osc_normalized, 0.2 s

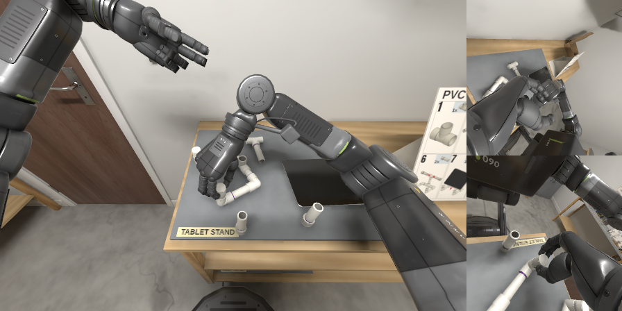R 381 33 86, -1 5 -100, -71 71 4, 19, tips 15 29 124, 24 64 125, 7 63 125, -10 43 56, -22 42 51. L 485 76 355, -72 -68 -13, -63 55 55, 40, tips 15 -19 124, 24 -74 125, 6 -74 126, -10 -40 66, -21 -39 60. Base. Head 0 35. Camera 168 1 411, 71 0 -71, 0 -100 0

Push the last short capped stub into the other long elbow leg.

[0.000, 0.000, -0.012, 0.000, 0.000, 0.000, 0.93, 0.000, 0.000, 0.000, 0.000, 0.000, 0.000, 0.000, 0.000, 0.000, 0.000, 0.000, 0.000, 0.000, 0.000, 0.000, 0.000, 0.000, 0.000, 0.000, 0.000, 0.000, 0.16, 0.000, 0.000, 0.000, 0.000, 0.000, 0.000, 0.000, 0.000, 0.000, 0.000, 0.000, 0.000, 0.000, 0.000, 0.000, 0.000, 0.000, 0.000, 0.000, 0.000]
